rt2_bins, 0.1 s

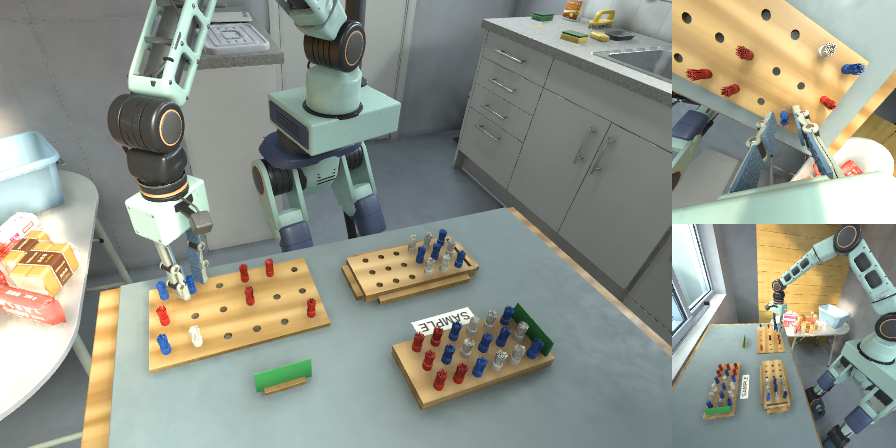R 308 -470 52, 0 0 -100, 50 -87 0, 30. Base. Camera 828 -549 563, -63 46 -63, 56 83 4

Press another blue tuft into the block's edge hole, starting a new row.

0 128 128 128 128 128 128 255 128 128 128
